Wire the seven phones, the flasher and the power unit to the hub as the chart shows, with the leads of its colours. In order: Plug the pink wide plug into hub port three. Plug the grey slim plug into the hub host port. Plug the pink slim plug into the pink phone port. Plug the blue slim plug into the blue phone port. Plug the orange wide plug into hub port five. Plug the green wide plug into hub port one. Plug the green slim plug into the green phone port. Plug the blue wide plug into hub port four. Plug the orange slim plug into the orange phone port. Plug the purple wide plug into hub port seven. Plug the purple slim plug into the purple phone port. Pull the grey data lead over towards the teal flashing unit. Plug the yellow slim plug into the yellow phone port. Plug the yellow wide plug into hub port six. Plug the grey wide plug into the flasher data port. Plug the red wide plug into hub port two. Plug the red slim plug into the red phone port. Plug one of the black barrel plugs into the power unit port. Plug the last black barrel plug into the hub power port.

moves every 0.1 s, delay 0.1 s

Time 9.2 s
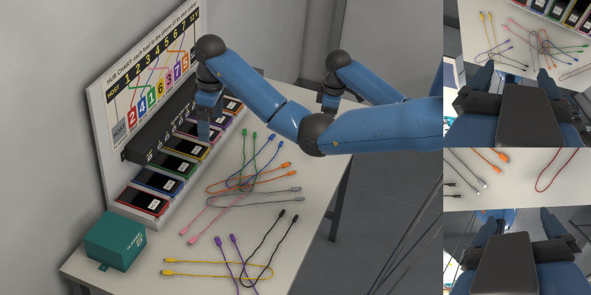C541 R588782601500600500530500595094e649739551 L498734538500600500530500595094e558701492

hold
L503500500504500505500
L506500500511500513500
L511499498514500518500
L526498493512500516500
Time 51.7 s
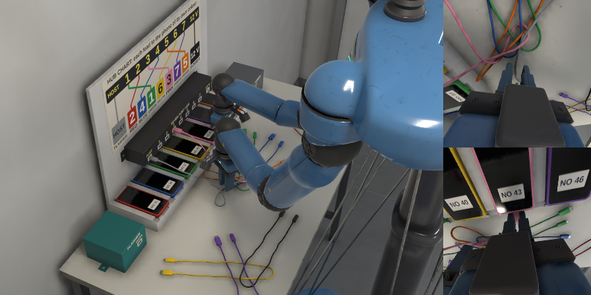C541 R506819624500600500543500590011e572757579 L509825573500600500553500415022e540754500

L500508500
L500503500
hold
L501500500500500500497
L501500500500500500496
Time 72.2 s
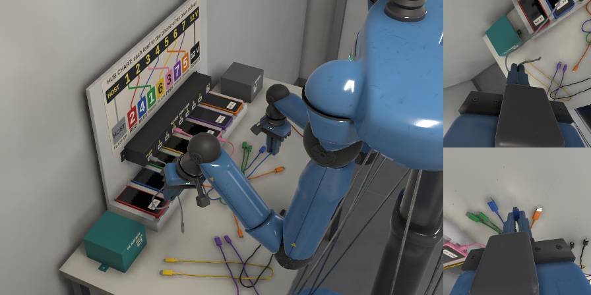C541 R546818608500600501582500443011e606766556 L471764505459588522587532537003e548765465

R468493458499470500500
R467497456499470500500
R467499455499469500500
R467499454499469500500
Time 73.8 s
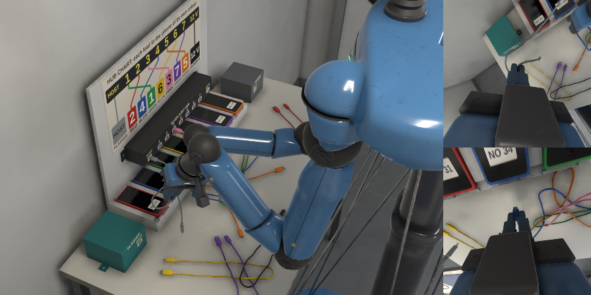C541 R484817558500600500544500590011e563756557 L470764505459588522587532537003e548765465

R491504506 L501499499
R496502502
hold
hold
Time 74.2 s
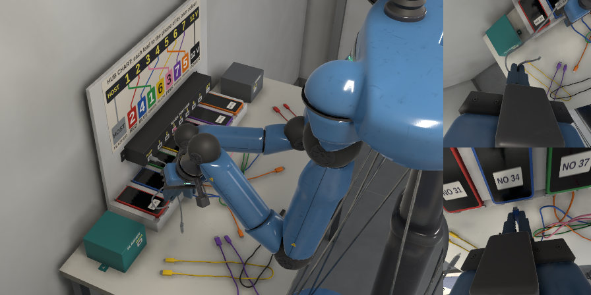C541 R481819560500600500543500590011e560754558 L471764505459588522587532537003e548765464

R497499502
R494499504
R492500504
R491500504
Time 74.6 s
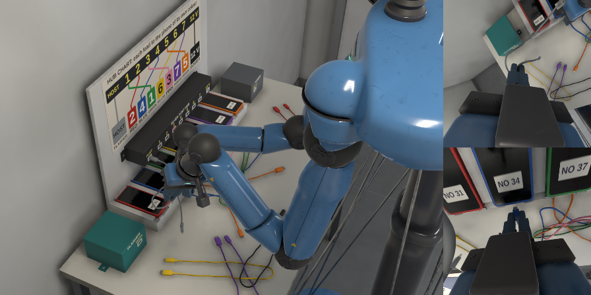C541 R479819561500600500543500590011e558753558 L471764505459588522587532537003e548765464

R492499504
R493500504501500501500
R494500503
hold
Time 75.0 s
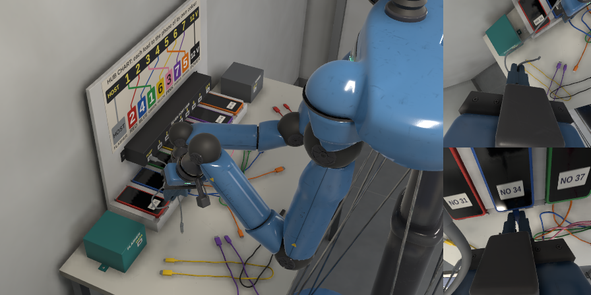C541 R477819562500600500543500590011e555751558 L471764505458588522587532537003e548765464

hold
R494500503501500502500
R492500504501500503500
R491500504501501503500
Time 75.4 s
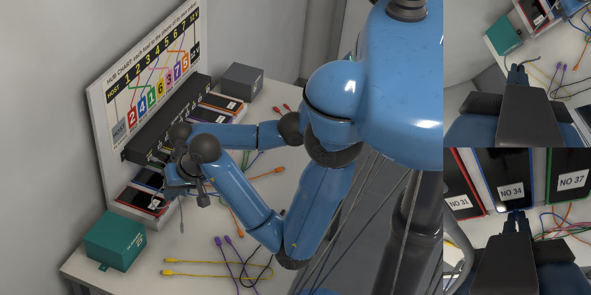C541 R476819562500600500543500590011e555751559 L471764505459588522587532537003e548765464

R489500505502501504500
R488500506
R489500505501500503500
R496500502500500502500
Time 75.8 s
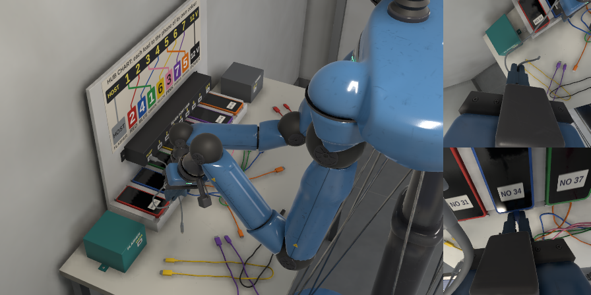C541 R476819562499600501543500590011e555751559 L472763505458588522587532537003e548765464

R502500499500500500500
R503499499500500499500
hold
R502500499
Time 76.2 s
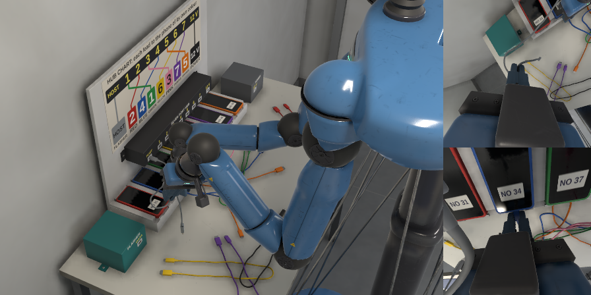C541 R476819562500600500543500590011e556752558 L470764505459589522587532537003e548765465

hold
hold
hold
R501500499500500499512
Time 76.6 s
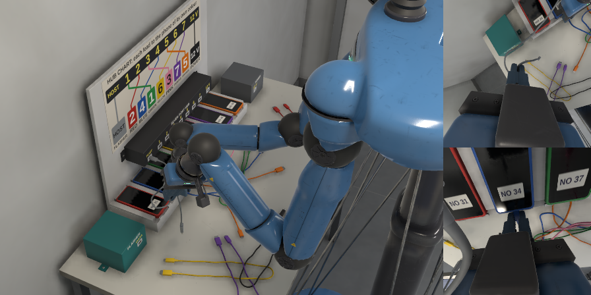C541 R477819562500600500543500590011e556752558 L471764505459588522587532537003e548765465

hold
hold
R502500499499500500500
hold
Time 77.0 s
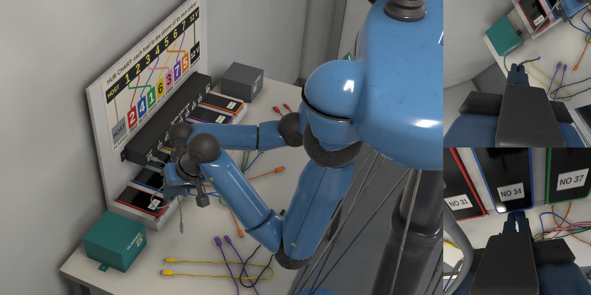C541 R477819562500600500543499590018e556752558 L471764505459588522587532537003e548765464

R500499500
R500497500
R501495499
R506491497500501500500
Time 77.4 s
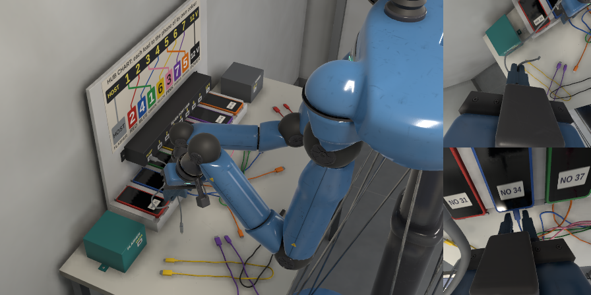C541 R477818562500600500543500590023e557752558 L471764505459588522587532537003e548765464

R513486494
R522486489500504500500
R532489484500509500500
R540494483500513500503
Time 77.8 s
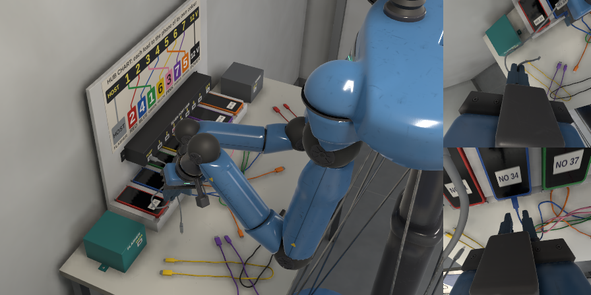C541 R484813558500600500548500588023e567757556 L471764505459588522587532537003e548765464

R543498485500517500500
R540499496500519499500
R533498514500519499500
R526497531500519500500
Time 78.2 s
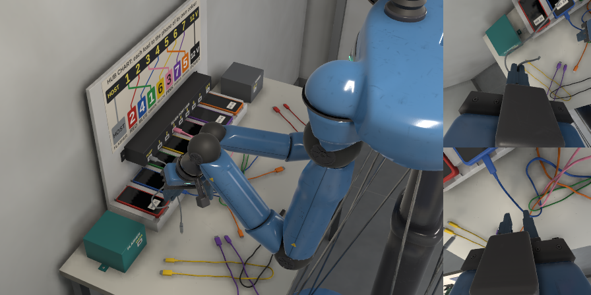C541 R502811555500600500569500573026e583763556 L471764505459588522587532537003e548765464

R521497542500519500500
R518497548500519499500
R518496550500519499500
R518495550500518500500
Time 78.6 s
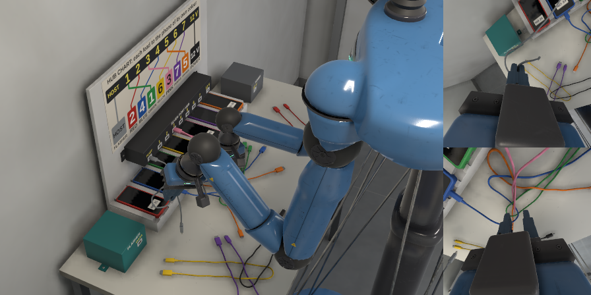C541 R511810574500600500587500549026e590764560 L471764505459588522587532537003e548765464

R518496549501518500500
R518498549501519499500
R517500550500519499500
R517504550500519500500
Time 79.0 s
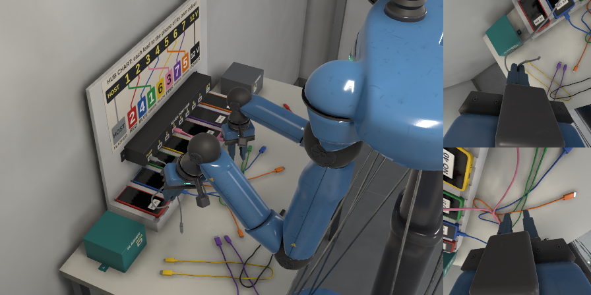C541 R520809596500600499598500522026e590764564 L471764505459588522587532537003e548765464

R517509549501519500500
R516511547501518500500
R516511545501517500500
R513510537501514499500
